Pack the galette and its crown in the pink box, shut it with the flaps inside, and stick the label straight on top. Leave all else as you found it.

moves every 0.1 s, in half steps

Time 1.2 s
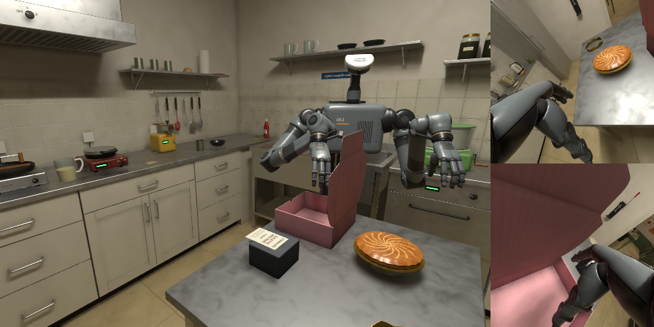C515 R567572474500600500482500402096t517487622i529606624m506607625r482607621e527577556 L672572466500600500518500598096t517513622i529394623m506393625r482393621e696596537

Lm500501500r500501500
R492500495 L489506485495506493500t500495502i499506501m500506500r501506500
R483502486500500504500 L471516461486516483500t500489502i499511501m500512500r501511500
R472504477501500506500 L455526442477526472500i499511500m500512500r501512500
R465506471501498506500 L444532429471534463500t500489500i499512500m500512500r501512500
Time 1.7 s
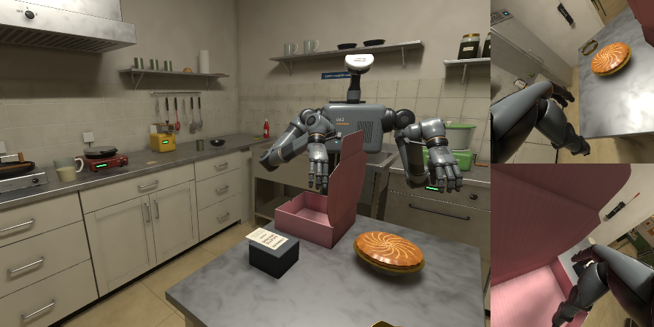C515 R562573470497600501483500402096t517487622i529606624m506607625r482607621e526576556 L665576456515598486533508594079t517502624i528407624m506406625r483406621e701595536

R459506470499498506500 L441534426470538459500t500490500i499513500m500512500r501512500
R458506474499500508500 L440530430470538459500t500490499i499513500m500512500r501512500
R456508478499500508500 L442524438470540457500t500489500i500505500m500510500r501510500
R456508480499498508500 L447520449470540457500t500491500i500505500m500505500r500505500
R453510486499500508500 L450516457472540457500t500496500m500503500r500503500
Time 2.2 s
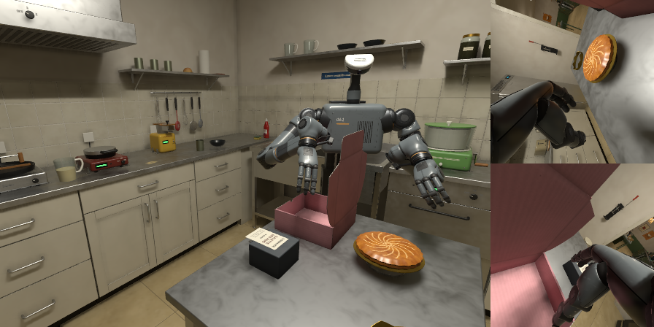C515 R550575463490599501484499401096t517487622i529606623m506607625r482607621e523573556 L651582438541577451568510572049t517486624i527421625m506421625r485421621e709589527

R453512492499500506500 L451512463474540457500t500497500
R452512498499500506500 L454508474476542456500t500497500i500502500m500502500
R452510501499500506500 L459504484476542456500t500489499i500506499m500504499
R451508507499500506500 L467502493478542456500t499500500i500499500m500501500
R451508513 L472502499480542456500t500503500i500498500m500499500
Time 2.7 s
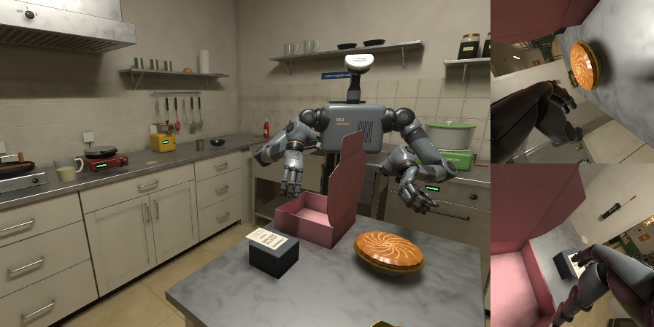C515 R536578463485599501484498401096t517487622i529606623m506607625r482607621e520572562 L639582431542544420591487541041t517481623i526424624m506424624r485422621e714581519

R454506518500500502500 L477500506480542458500
R454504520500500502500 L483500514482544456500t500502500
R454500522 L490502521484544456500
R456496524 L494504524484544458500
R457492526500502500500 L498504524484544460500
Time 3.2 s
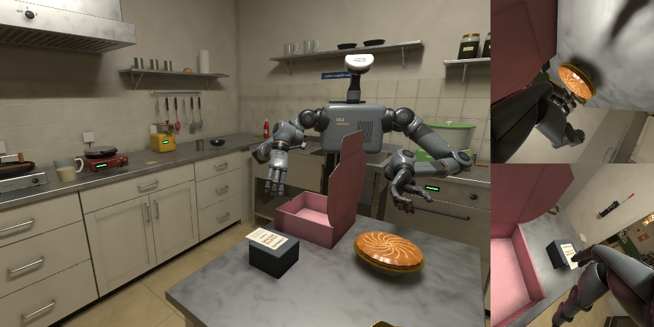C515 R524578469484599500484498401096t517487622i529606623m506607625r482607621e517571571 L635582435516515402588453507045t517484623i526422624m506422624r485422621e726571517

R457488528 L504506526486546458500
R459484528500500498500 L508512525486548458500
R459480526498500496500 L508514523486548460500
R462476525498502496500 L508518517485548462500
R466472525500502496500 L511522511485548464500
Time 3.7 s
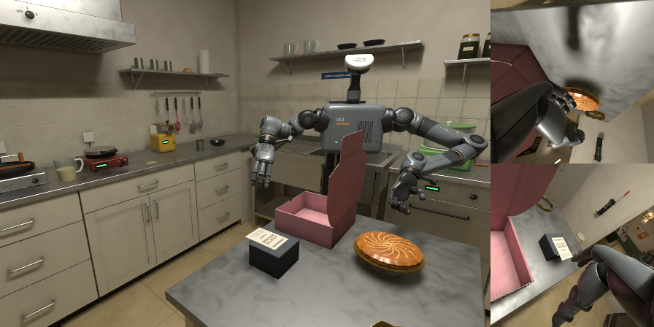C515 R513573477487599500483497401096t517487622i529606623m506607625r482607621e516570579 L635585442473502404561423482045t517484623i526422624m506422624r485422621e739553517

R470468523500500496500 L512524505485550464500
R472462519501500494500 L510526497485550464500
R476458520501502494500 L507530489485552464500
R480456516501500494500 L506532482485552466500
R485454513501500492500 L502534474483550468500
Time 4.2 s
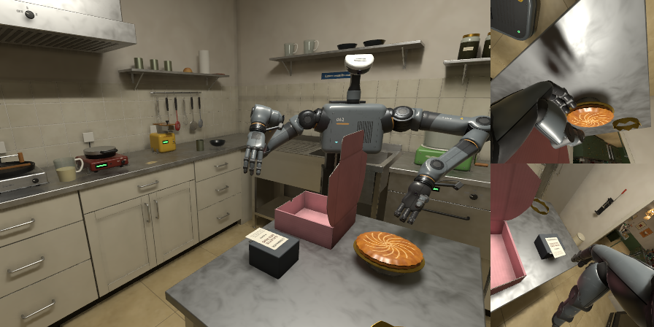C515 R506562482493600500483498401096t517487622i529606623m506607625r482607621e514567580 L636593440432504427521405476045t517484623i526422624m506422624r485422621e741534513

R489452513501500492500 L499534468483550470500
R495450512501500492500 L498534460483550470500
R499450508501500492500 L497534449481550470500
R499458506501502494500 L497528451483544472500
R500470504500502496500 L496520461488532479500
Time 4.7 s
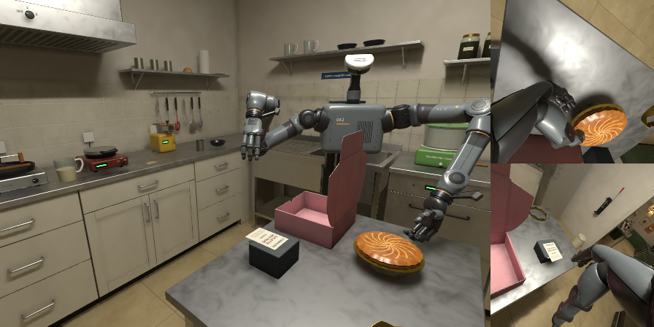C515 R505549485499600500482500402096t517487622i529606623m506607625r482607621e511562575 L633602429409515462488401491045t517484623i526422624m506422624r485422621e724515497

R502480504 L498512480493518487500
L499506494497508494500
hold
L500500502
hold
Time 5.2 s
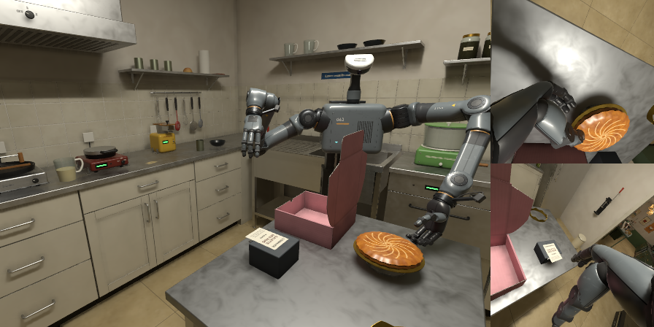C515 R506547485499600500482500402096t517487622i529606623m506607625r482607621e511561574 L633603428407518467483402495045t517484623i526422624m506422624r485422621e719513494

hold
L498502500
L494508495
L489518493502500502500
L487522491
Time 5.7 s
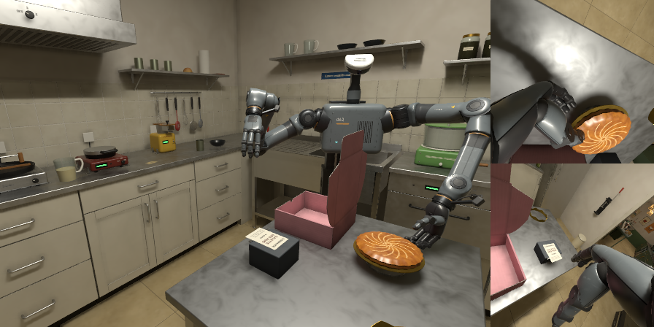C515 R506547485499600500482500402096t517487622i529606623m506607625r482607621e511561574 L631606427407517467484401494045t517484623i526422624m506422624r485422621e718515492

L485520491
L477512490
L469502489
L467500489
L469500489
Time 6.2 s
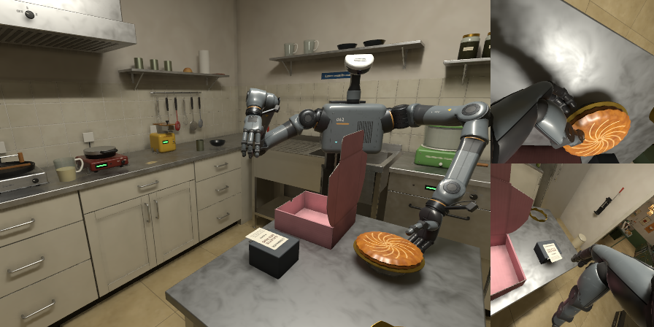C515 R506548485499600500482500402096t517487622i529606623m506607625r482607621e511561574 L623608424407517467484401494045t517484623i526422624m506422624r485422621e712519489

L481500492
hold
hold
Lt500497500i500502500m500503500r500503500
Lt500495500i500504500m500505500r500505500
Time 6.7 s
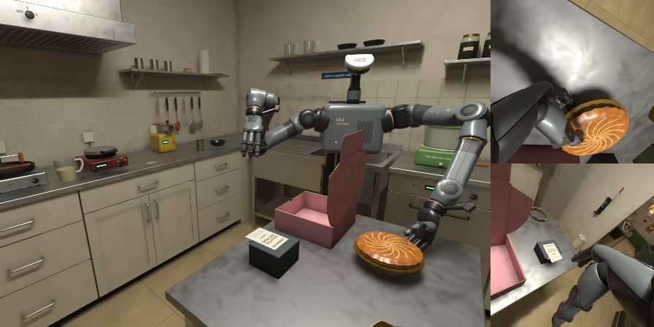C515 R506547485499600500482500402096t517487622i529606623m506607625r482607621e511561574 L622608423407517467484401494043t517483624i526423624m506424624r485423621e710519488

Lt500495500i500504500m500505500r500505500
Lt500496500i500504500m500505500r500505500
Lt500496500i500504500m500505500r500505500
Lt500496500i500504500m500505500r500505500
Lt500496500i500504500m500505500r500505500
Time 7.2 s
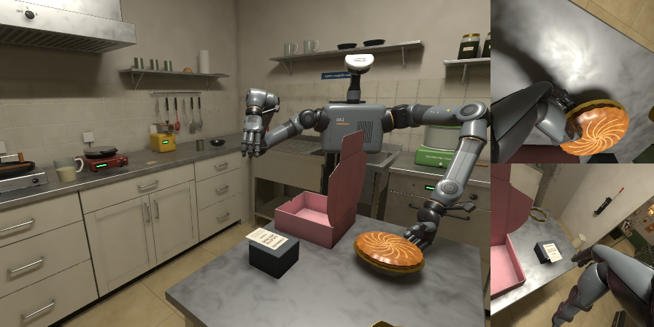C515 R506547485499600500482500402096t517487622i529606623m506607625r482607621e511561574 L622608423407517467484401494029t517476624i526430624m506432624r486432621e710519488

Lt500496500i500504500m500505500r500505500
Lt500496500i500504500m500502500r500506500
Lt500496500i500504500m500499500r500500499
Lt500496500i500504500
Lt500501500i500502500
Lt500497499m500502499r500501500
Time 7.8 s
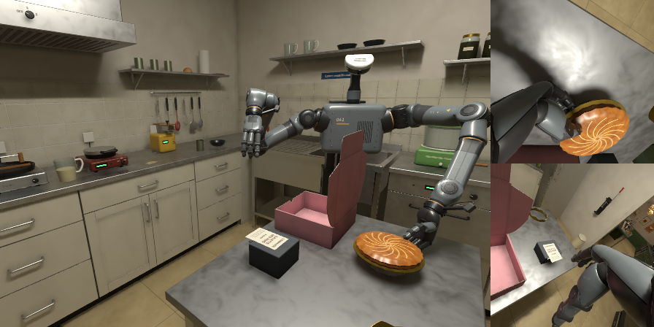C515 R506548485499600500482500402096t517487622i529606623m506607625r482607621e511561574 L622608423407517467484401494022t517472624i525434625m506433625r486433621e710519488

Lt501493498i500504499m500504499r500500501
L502498502t501492498
L512498505r500502500
L525500508t500495499i500505499m500503499
L533500511m500504499
L533498513r500502499
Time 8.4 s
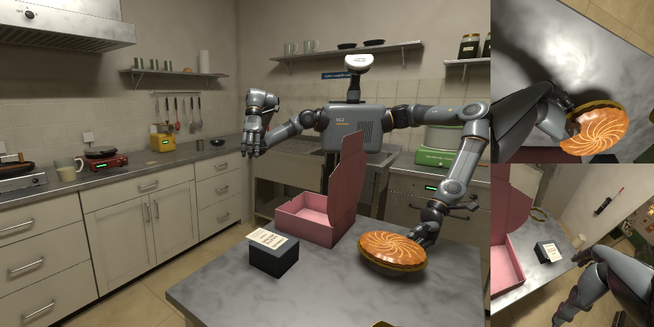C515 R506548485500600500482500402096t517487622i529606623m506607625r482607621e511561574 L626608424407517467484401494018t517469623i525435625m506435624r486434621e714519490

L533498513
L529500511t500496499i500503499m500502499r500501500
L518500506t500499500i500501500m500501500r500500501
Lt500501500i500499500m500499500r500499500
Lt500502500i500498500m500498500r500498500
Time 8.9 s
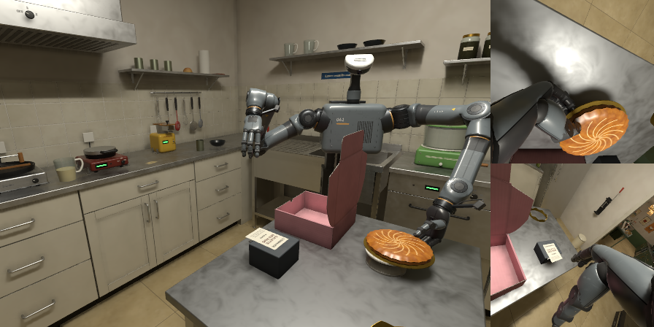C515 R506547485500600500482500402096t517487622i529606623m506607625r482607621e511561574 L632608426407517467484401494018t517470623i525435625m506434625r486434622e718518492

Lt500502500i500498500m500498500r500497500
Lt500503500i500498500m500498500r500497500
Lt500506500i501494500m500495500r500495500
Lt500511501i501490500m500491500r499492500
Li501492500
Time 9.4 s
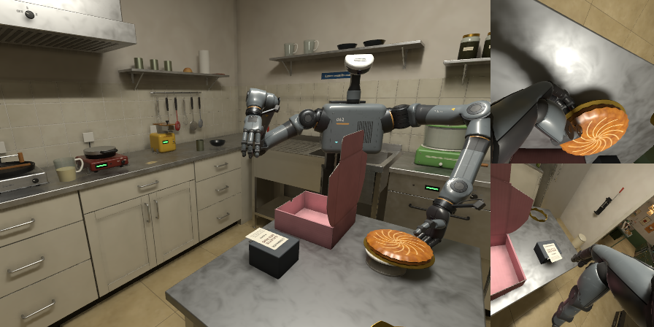C515 R506547485499600500482500402096t517487622i529606623m506607625r482607621e511561574 L632608426407517467484401494033t517477623i526427625m506427625r485427622e718518492

hold
Lt500503500
hold
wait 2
L496500500
L480502494
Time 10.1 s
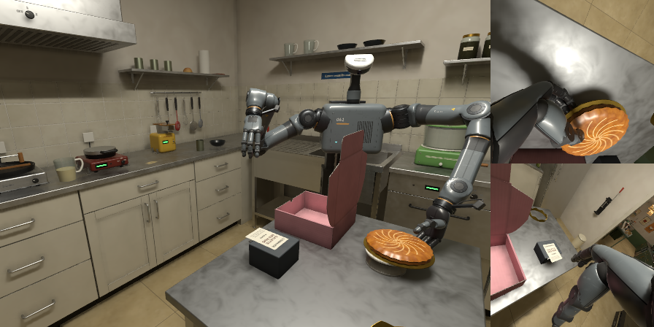C515 R506548485499600500482500402096t517487622i529606623m506607625r482607621e511561574 L632608426407517467484401494044t516483624i526423625m506423625r485423622e718518492

L463504486
R498500500 L463504486
L469502489
L473498489
L477498492
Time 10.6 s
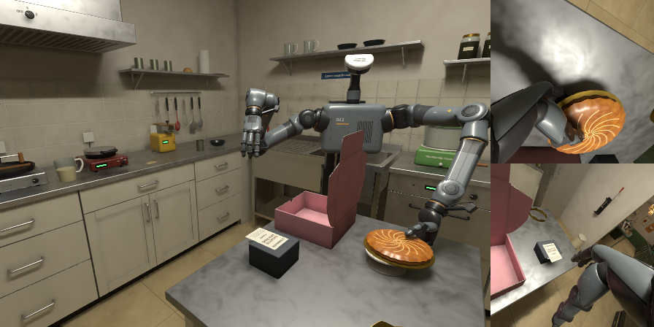C515 R505548485500600500482500402096t517487622i529606623m506607625r482607621e511561574 L623609423407517467484401494044t516483624i526423625m506423625r485423622e711520489

L486500497
hold
hold
Lt500496500i500504500m500504500r500504499
Lt500494500i499506500m500506500r501506499
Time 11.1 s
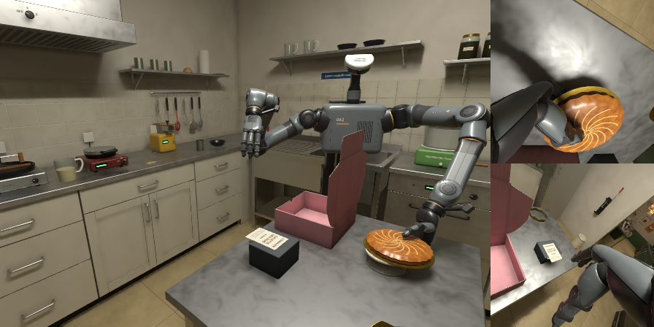C515 R506547485499600500482500402096t517487622i529606623m506607625r482607621e511561574 L621609423407517467484401494040t517481624i526425625m506425625r485425621e709520488

Li499506500m500506500
Lt500495500i499506500m500506500r500505500
Lt500495500i499506500m500506500r500504500
Lt501500500i499506500m500506500r500504500
Lt500501500i499507500m500506500r500504500
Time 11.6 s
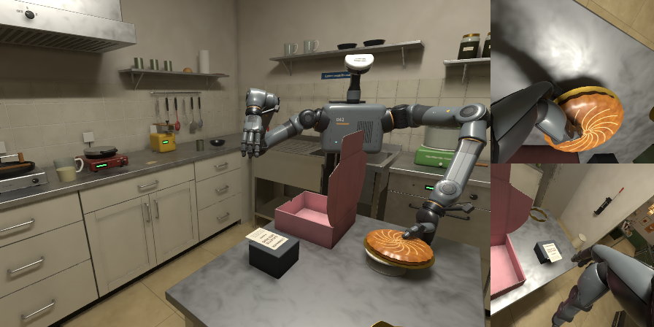C515 R506547485499600500482500402096t517487622i529606623m506607625r482607621e511561574 L621608423407517467484401494025t517477624i525435625m506435625r486433621e709520488

Li499507500m500506500r500504500
Lm500501499r500504500
Lt500494499i500503499m500501499r501508500
Lt501489498i500504498m500502499
Lr500501500
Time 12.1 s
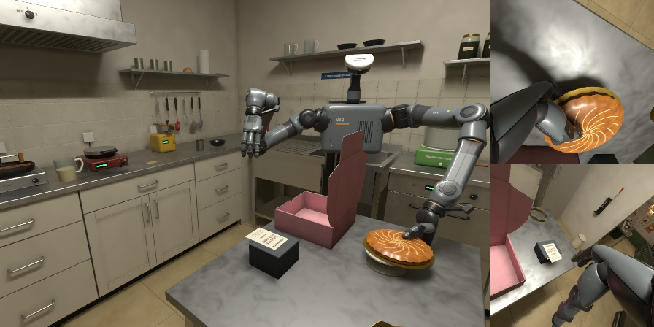C515 R506548485500600500482500402096t517487622i529606623m506607625r482607621e511561574 L621609423407517467484401494022t517476624i525438625m506437625r486438622e709520488

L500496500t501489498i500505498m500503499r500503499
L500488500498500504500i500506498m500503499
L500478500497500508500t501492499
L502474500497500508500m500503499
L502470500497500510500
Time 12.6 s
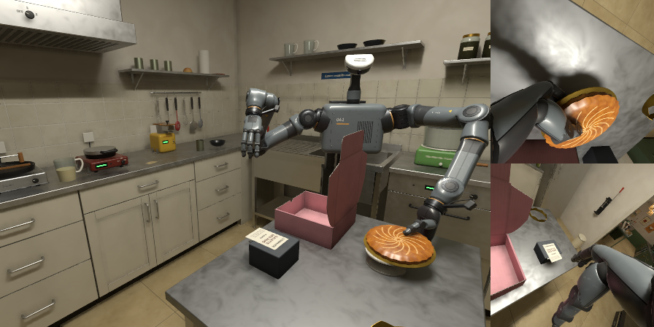C515 R506547485500600500482500402096t517487622i529606623m506607625r482607621e511561574 L621604423406512467489401496019t517474624i525438625m506438625r486439621e712521489

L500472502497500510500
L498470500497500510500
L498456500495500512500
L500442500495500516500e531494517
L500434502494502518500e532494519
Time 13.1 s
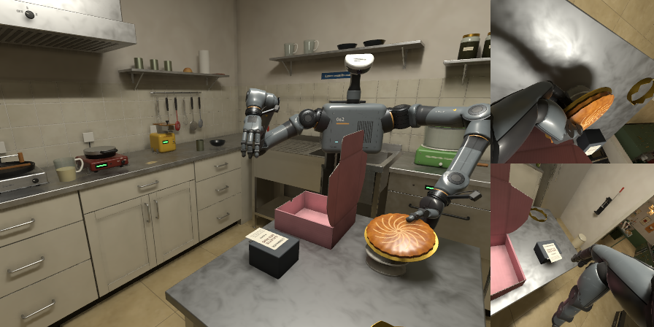C515 R505547485500600500482500402096t517487622i529606623m506607625r482607621e511561574 L621592422406500467500400499020t517474624i525437625m506438625r486440621e719520493

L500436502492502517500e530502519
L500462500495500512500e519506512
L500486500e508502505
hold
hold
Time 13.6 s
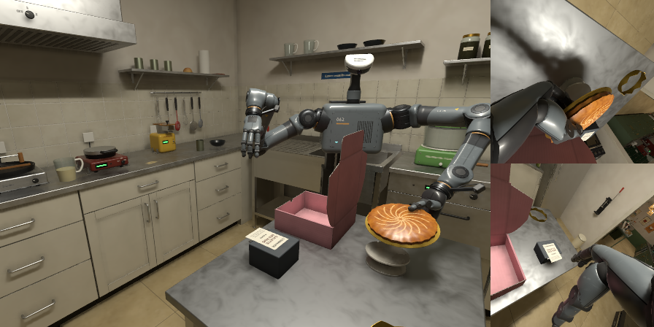C515 R506548485500600500482500402096t517487622i529606623m506607625r482607621e511561574 L621585423406493467507400502020t517474624i525437625m506438625r486440621e723520495

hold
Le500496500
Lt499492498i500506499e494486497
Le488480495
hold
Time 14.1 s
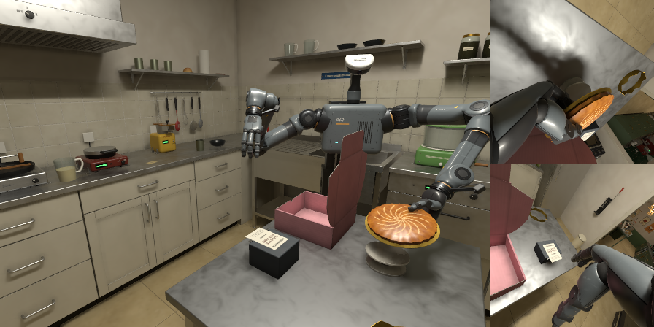C515 R506548485499600500482500402096t517487622i529606623m506607625r482607621e511561574 L621585423406493467507400502020t517474624i525437625m506438625r486440621e721517494

L500496500e492482497
L496470500500492500500e502476504
L486434499500482500500
L478402498500476500500
L472382497500472498500
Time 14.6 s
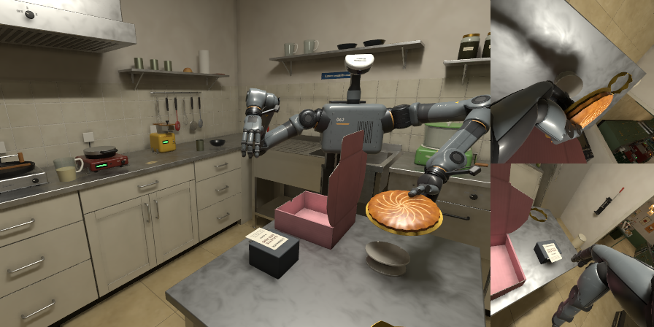C515 R506548485500600500482500402096t517487622i529606623m506607625r482607621e511561574 L618569421411494454506400502020t517474624i525437625m506438625r486440621e724512497

L466370497498470498500
L464374499500470500500e492474501
L460376500500470500500
L458376502500472500500
L451374507500472500500
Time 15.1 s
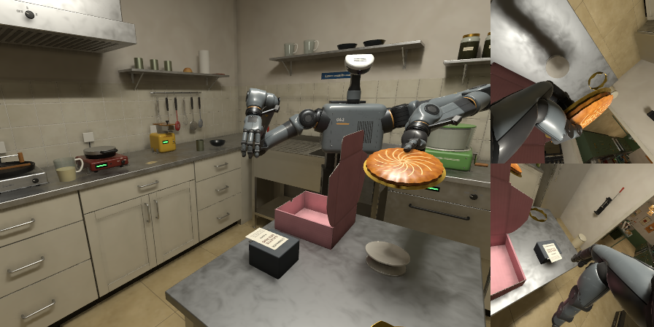C515 R506548485499600500482500402096t517487622i529606623m506607625r482607621e511561574 L608535421427496431503400502020t517474624i525437625m506438625r486440621e720502497

L447380513500474498500
L442382519498474498500
L439388524500474500500
L435392534500474500500
L427396545500476498500e407438507
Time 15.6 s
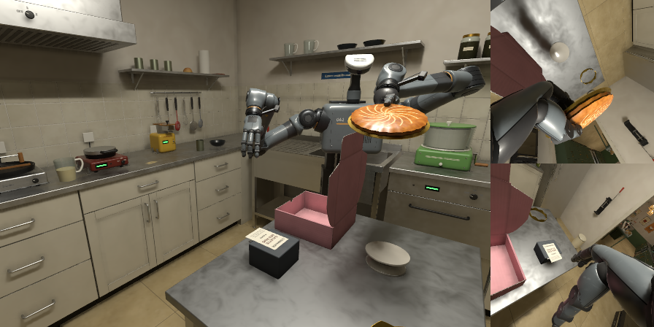C515 R506548485499600500482500402096t517487622i529606623m506607625r482607621e511561574 L592505428446499416501400501020t516474624i525437625m506438625r486440621e701487495

L422410559500478498500e402440517
L419422571500478500500e399450523
L420446583500480500500e401460527
L423468591500484500500e405466531
L428498600502486500500e415476532
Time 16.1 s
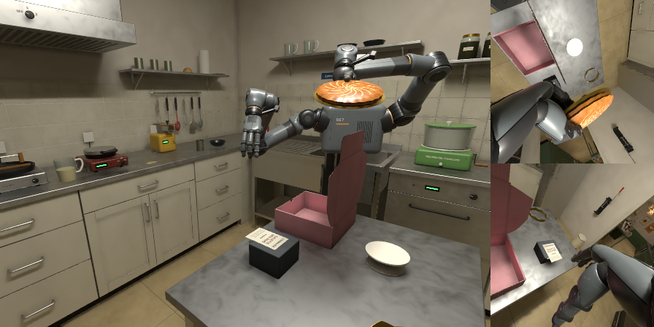C515 R505548485499600500482500402096t517487622i529606623m506607625r482607621e511561574 L570490450462502407500400498020t516474624i525437625m506438625r486440621e674473502

L436524601502490500500t501493498i499507498m500502500r500502499e425486529
L446550599500494500500
L459568591500498500500
L472588582502500498500
L484598569502502498500e468514503
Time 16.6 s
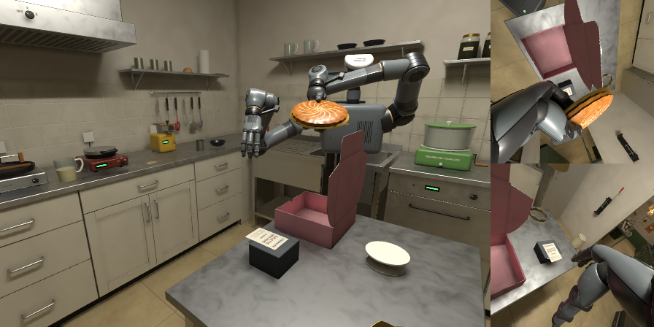C515 R505548485500600500482500402096t517487622i529606623m506607625r482607621e511561574 L558509475466505406498400495021t517474623i525437625m506438625r486441620e658473507

L493610556502504500500e474518498
L502614546502506500500e479524490
L511618535502508500500e484530482
L516620526500508500500e486534481
L523620516500508498500e488538479
